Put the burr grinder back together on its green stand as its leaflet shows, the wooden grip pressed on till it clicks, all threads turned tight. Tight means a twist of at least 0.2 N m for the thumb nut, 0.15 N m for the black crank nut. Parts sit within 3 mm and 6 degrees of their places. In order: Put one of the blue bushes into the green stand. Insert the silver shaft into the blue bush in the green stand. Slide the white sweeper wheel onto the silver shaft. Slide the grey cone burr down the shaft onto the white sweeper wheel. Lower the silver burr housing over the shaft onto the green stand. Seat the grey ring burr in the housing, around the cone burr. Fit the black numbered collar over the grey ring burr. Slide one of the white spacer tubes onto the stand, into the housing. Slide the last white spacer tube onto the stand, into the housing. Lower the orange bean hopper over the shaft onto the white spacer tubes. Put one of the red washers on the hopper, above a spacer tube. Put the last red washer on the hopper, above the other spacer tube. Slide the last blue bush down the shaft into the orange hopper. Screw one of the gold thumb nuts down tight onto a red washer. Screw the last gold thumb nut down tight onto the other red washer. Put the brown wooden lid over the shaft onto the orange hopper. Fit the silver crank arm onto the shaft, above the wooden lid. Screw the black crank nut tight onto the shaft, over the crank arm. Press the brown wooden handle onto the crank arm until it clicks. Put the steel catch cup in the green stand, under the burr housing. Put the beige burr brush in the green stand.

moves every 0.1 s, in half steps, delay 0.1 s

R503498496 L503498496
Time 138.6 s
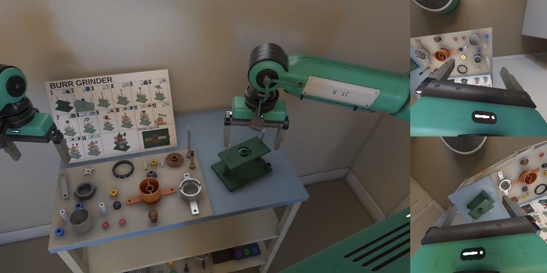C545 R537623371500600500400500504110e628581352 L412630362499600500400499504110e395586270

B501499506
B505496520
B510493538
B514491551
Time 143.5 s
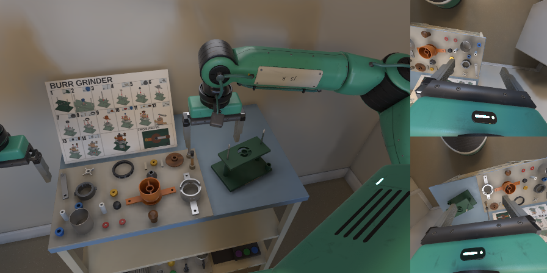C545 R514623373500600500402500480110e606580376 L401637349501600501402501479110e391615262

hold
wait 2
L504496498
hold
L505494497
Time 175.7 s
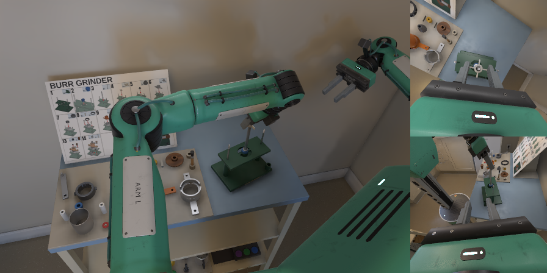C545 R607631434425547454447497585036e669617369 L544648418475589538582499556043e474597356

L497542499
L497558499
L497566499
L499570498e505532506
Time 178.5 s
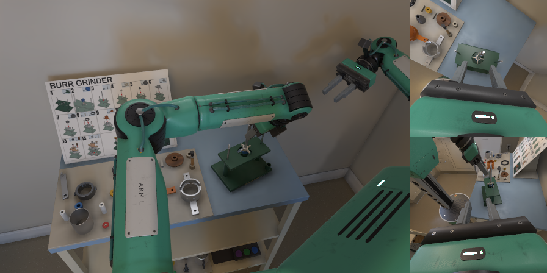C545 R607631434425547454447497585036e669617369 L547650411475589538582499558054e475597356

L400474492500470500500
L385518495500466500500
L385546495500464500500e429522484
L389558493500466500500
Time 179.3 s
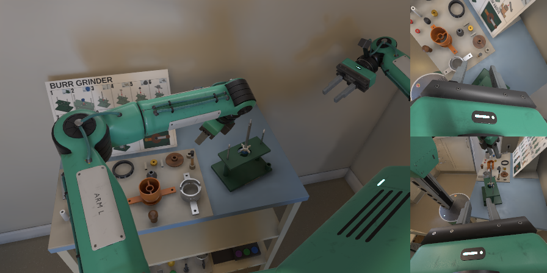C545 R607631434425547454447497585036e669617368 L505656409461589523547498588054e447601348

L395564492498468501500
L395564492501466502500
L398564493501468502500
L401570494500470500500
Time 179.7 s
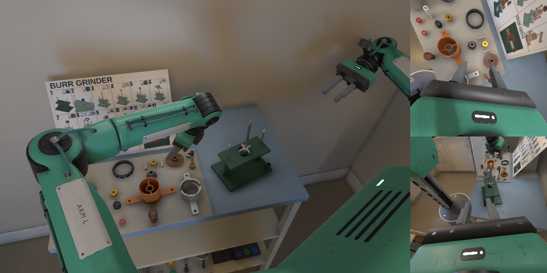C545 R607631434425547454447497585036e669617368 L482670407456589512524498597054e434609342

L411576493500472500500e470538481
L434574493500478500500
L467558497502490499500
L487540497
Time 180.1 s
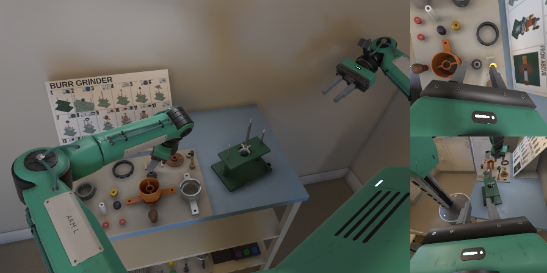C545 R607631434425547454447498585036e669617368 L463687406455589503503499600054e427617337

L497514499
L501502497500500500500
hold
hold
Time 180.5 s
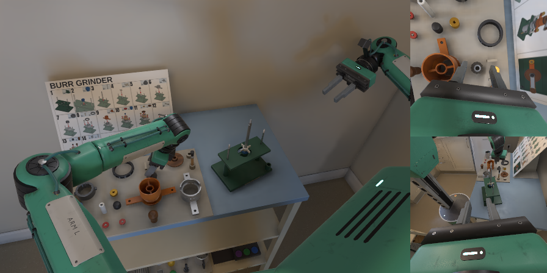C545 R607631434425547454447497585036e669617368 L462692406455589502502498600054e427620337

hold
hold
L501496497
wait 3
L499514498
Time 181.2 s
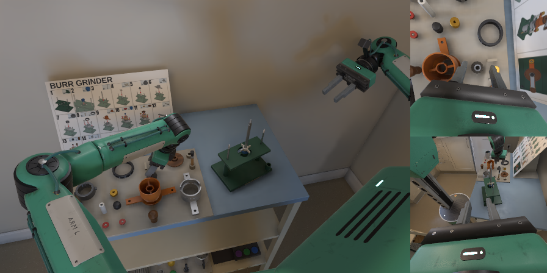C545 R607631434425547454447497585036e669617369 L462692406455589502502498600054e427620337

L499530498
L499540498
L497540499
L499534498
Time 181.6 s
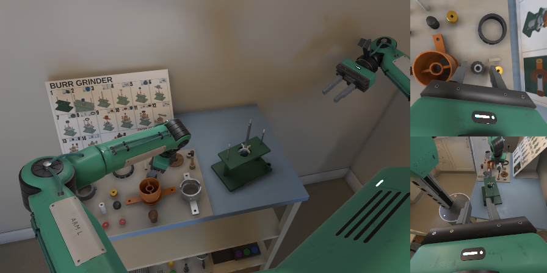C545 R607631434425547454447497585036e669617369 L462699406455589502502499600054e427623337

L499522498
hold
hold
L499498498502500499460
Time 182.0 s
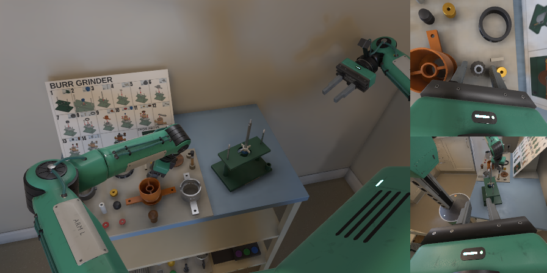C545 R607631434425547454447497585036e669617368 L462703406454589502502499600054e428626338

L499498498500500500460
L499498498500500500460
hold
hold
hold
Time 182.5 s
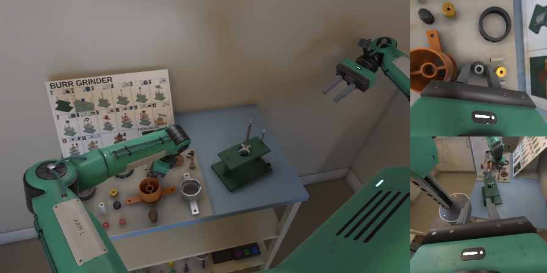C545 R607631434425547454447497585036e669617369 L462703406455589502502498600037e428626338

L498478496e501486502
L501456497e501474502
L510428497
L522408500500504500500
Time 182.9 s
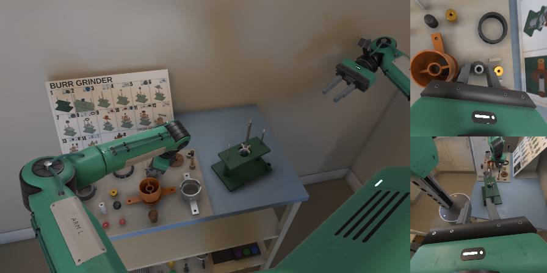C545 R607631434425547454447498585036e669617369 L462697406455589503502498600037e427623338

L547406503500508500500
L571412507500512500500
L588424509500514500500e554462535
L595434510498516501500e561462536
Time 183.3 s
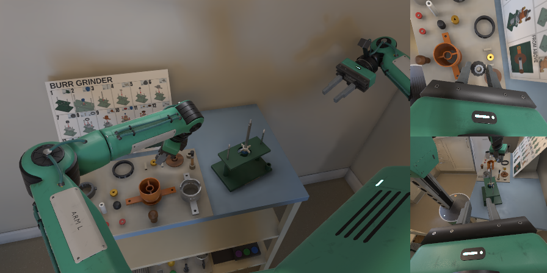C545 R607631434425547454447498585036e669617368 L474678408455589506509498600037e431614340

L599436510500516500500
L601436509501516502500
L601438509500518500500
L599440510502518499500e581448526
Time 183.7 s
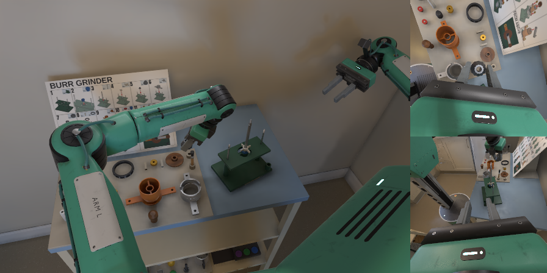C545 R607631434425547454447498585036e669617369 L496664411455589511521499598037e445607348

L598440511502516499500e584438520
L598436511500516500500
L599438510500516500500
L599440510502518499500
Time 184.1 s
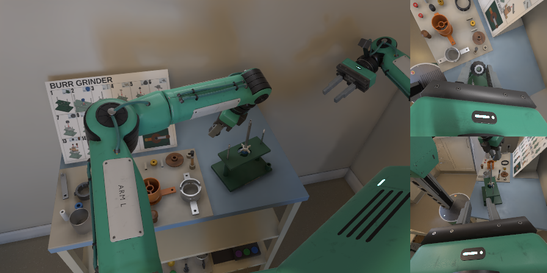C545 R607631434425547454447497585036e669617368 L518651414457589516534499594037e462596353

L598442508502518499500e588476509
L591446508500516500500e588476505
L570468505500512500500
L545492504502508499500
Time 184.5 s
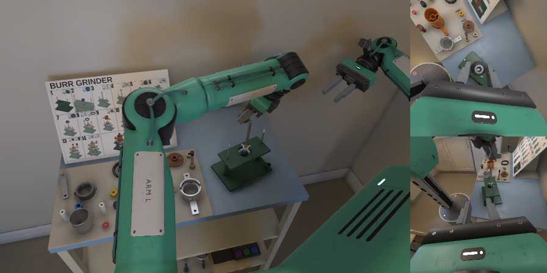C545 R607631434425547454447497585036e669617368 L539639417460589521545499589037e480591355

L519504502
hold
hold
hold
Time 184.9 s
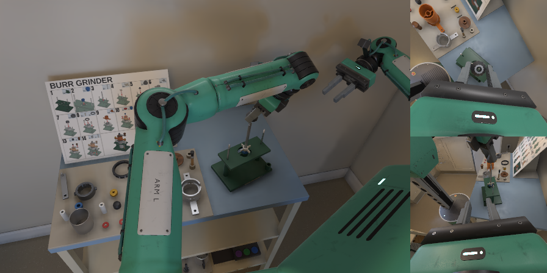C545 R607631434425547454447498585036e669617369 L544640418461589523547498588037e486591356

L498496496
hold
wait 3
L496500497
L498504496
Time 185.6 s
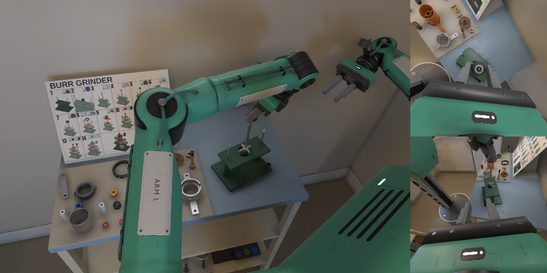C545 R607631434425547454447497585036e669617368 L544640418461589523547498588037e486591356

L498506496
L498508496
L498508496
L498508496
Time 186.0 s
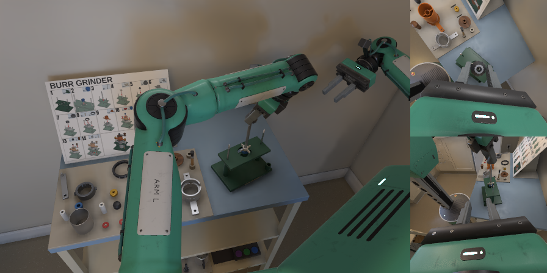C545 R607631434425547454447497585036e669617368 L543642418460589523547498588037e486592356

L498508496
L498508496
L499508498
L499508498
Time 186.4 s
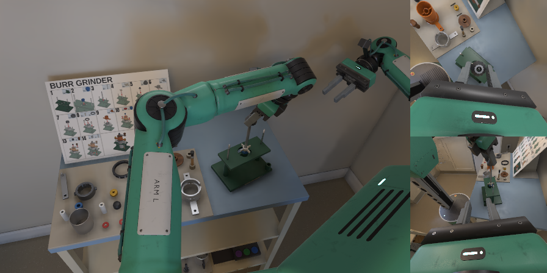C545 R607631434425547454447497585036e669617368 L543644418460589523547498588037e485593357

L498508496
L498508496
L498506496
L498506496
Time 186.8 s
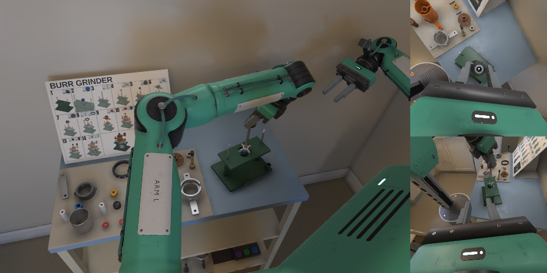C545 R607631434425547454447497585036e669617368 L544647418461589523547498588037e485594357

L498506496
hold
hold
hold
L497524499
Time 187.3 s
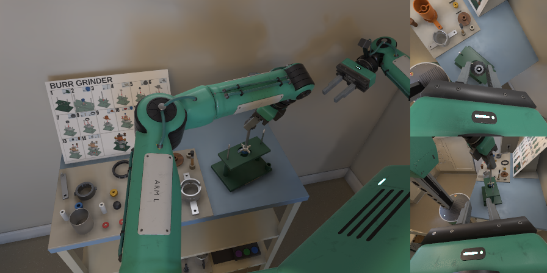C545 R607631434425547454447497585036e669617368 L544648418461589523547498588037e485595357

L497552499e505526506
L498570496
L500572496500502500500
L498574496
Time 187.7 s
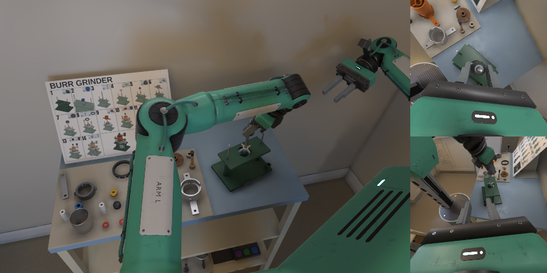C545 R607631434425547454447498585036e669617369 L543658418460589523547498588037e485600358

L499564498500500500500
L499546498
L499524498
L498508496
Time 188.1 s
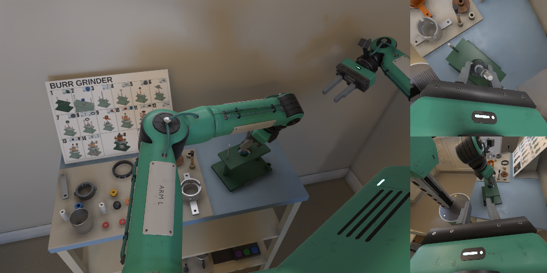C545 R607631434425547454447498585036e669617368 L543672418460589523547499588037e485608360

hold
L498498496
hold
hold
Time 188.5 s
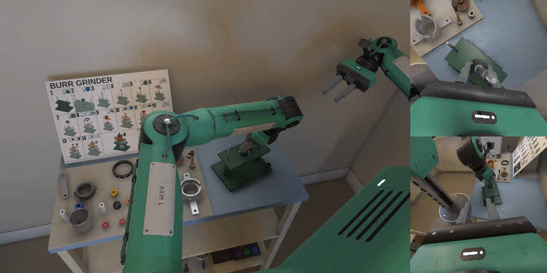C545 R607631434425547454447497585036e669617368 L543674418460589523547498588037e485609360

hold
L498500496500500500510
hold
hold
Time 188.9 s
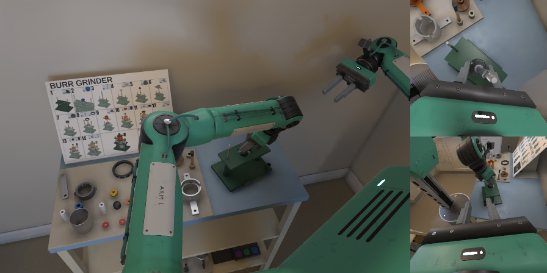C545 R607631434425547454447497585036e669617369 L543674418460589523547499588047e485609360

hold
L503486496
L511468490e515482499
L518454486e519474497
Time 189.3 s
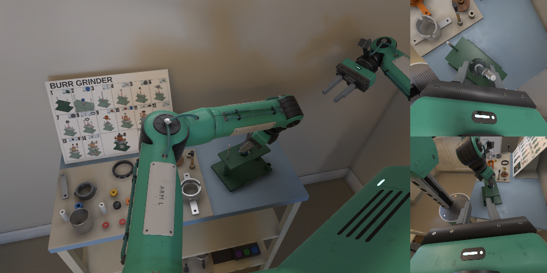C545 R607631434425547454447498585036e669617369 L544672418460589523547499588047e485609360

L521448485e521474496
L521448485
L521446485
L513436487
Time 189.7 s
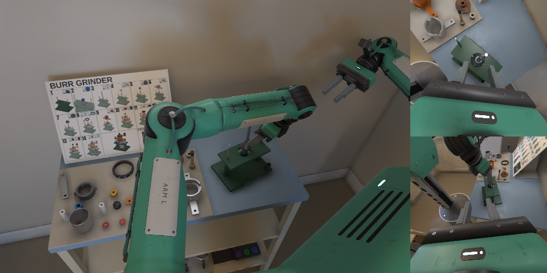C545 R607631434425547454447497585036e669617369 L549661415460589523547499588047e489602359

L506416490
L482406487500494500500e494438483
L452408475500488500500e469420475
L424444465499482498540e441438476
